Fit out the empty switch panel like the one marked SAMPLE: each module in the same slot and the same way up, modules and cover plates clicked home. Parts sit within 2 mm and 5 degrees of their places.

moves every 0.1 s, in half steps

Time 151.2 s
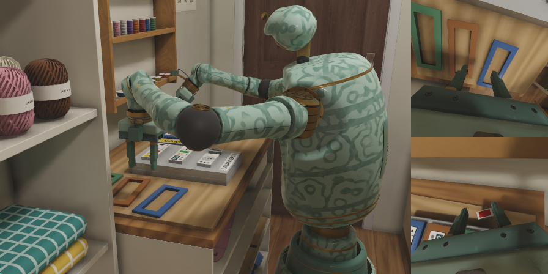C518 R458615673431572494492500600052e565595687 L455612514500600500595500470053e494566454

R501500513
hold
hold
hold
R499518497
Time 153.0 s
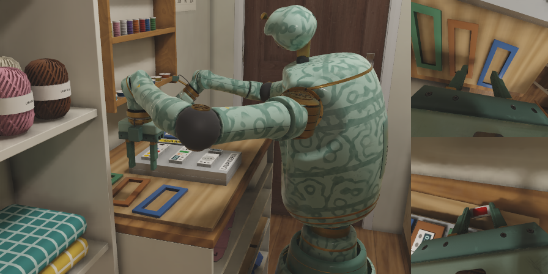C518 R458619674430571491488500599042e567598687 L455612514500600500595500470053e494566454

R508450482500494500500
R515466461500488500500
R528478429500480500500
R540484404500472500500
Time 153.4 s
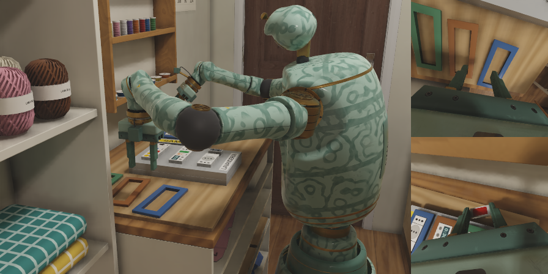C518 R461611666430570486480500598042e567595688 L455612514500600500595500470053e494566454

R548488384500466500500
R552492374500462500500
R554494371500460500500
R554494371498460499500
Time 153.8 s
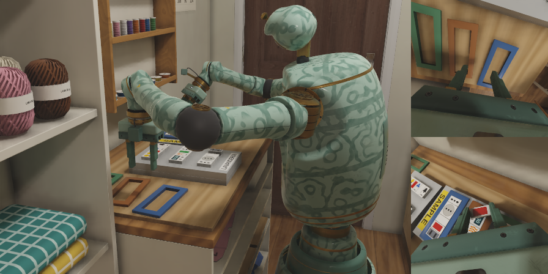C518 R471609641436570469456499590042e567595688 L455612514500600500595500470053e494566454

R554496371499460497500
R554498371499460497500
R557498370500460500500
R556500372499462502500
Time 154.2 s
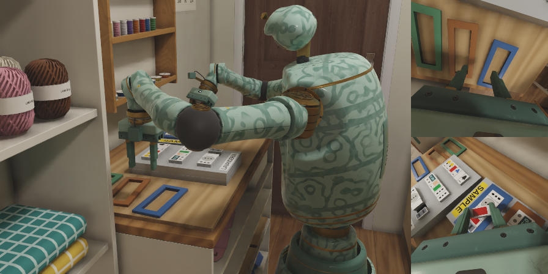C518 R482609614448571453433500574042e561597685 L455612514500600500595500470053e494566454

R556502372498462499500
R556504372498460499500
R557504374500460500500
R555504378500462500500
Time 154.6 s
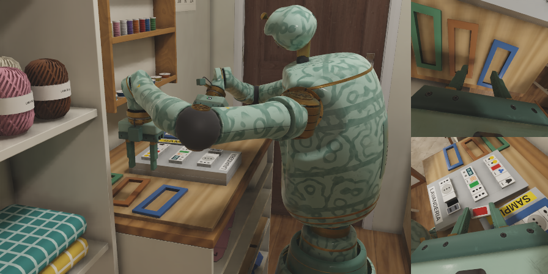C518 R493610587463571440415499553042e549600676 L455612514500600500595500470053e494566454

R550504391498466499500
R542504407498472499500
R532502436498480499500
R519502460500488500500
